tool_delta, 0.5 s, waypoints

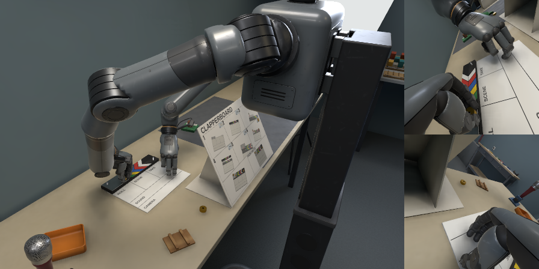R -88 691 956, 0 100 0, 2 0 -100, 33, tips 16 22 124, 26 72 125, 6 72 124, -13 40 66. L -254 677 872, 1 100 -1, -20 -1 -98, 11, tips 16 -32 123, 24 -55 123, 6 -65 124, -14 -43 56. Base. Camera 711, 2 49 87, 100 -4 0

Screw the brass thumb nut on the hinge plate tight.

R502499506499501500503t504498501i500500500m500500500r500500500 L495501500499499514489t495486495i500503499m500513494r500501501 B500500500
